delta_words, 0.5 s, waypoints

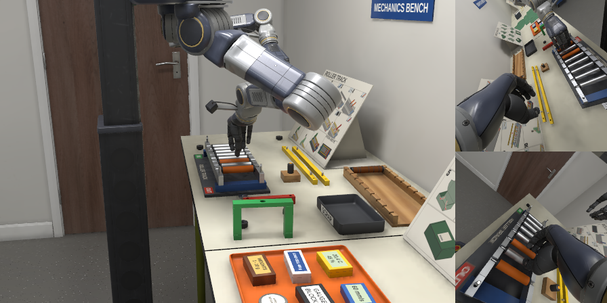R 18 407 1436, -2 99 16, -20 -16 97, 23, tips 15 27 124, 21 66 126, 4 65 126, -13 66 122, -28 68 110. L 146 263 1739, 0 100 0, -31 0 95, 26, tips 15 -26 125, 21 -67 126, 4 -67 125, -13 -68 122, -27 -69 109. Base. Camera 511, 0 28 96, 100 2 0

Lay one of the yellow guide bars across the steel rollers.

R right 2 near 2 tipaway 0 close 1t500501500i500500500m500501500r500500500l500500500 L right 2 up 1 near 2 tipaway 0 open 1t500500500i500500500m500500500r500500500l500500500 B479514495
